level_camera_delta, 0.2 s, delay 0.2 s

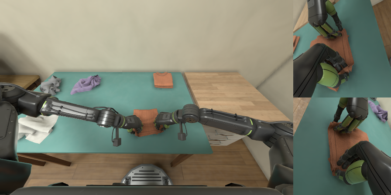R 82 548 250, -1 100 1, -94 -1 34, 9, tips 15 35 124, 21 59 126, 4 59 125, -13 55 122, -28 56 110. L -62 549 230, 0 100 0, -93 0 -38, 10, tips 15 -34 124, 21 -59 126, 4 -60 125, -13 -56 122, -27 -57 109. Base. Head 0 48. Camera 1369, 0 74 67, 100 0 0

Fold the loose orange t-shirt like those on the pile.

R502503500499500499491t500507500i500489498m500492500r500492500l500492500 L499501500500500500490t500493500i500509499m500507500r500508500l500508500 B500500500 E501500
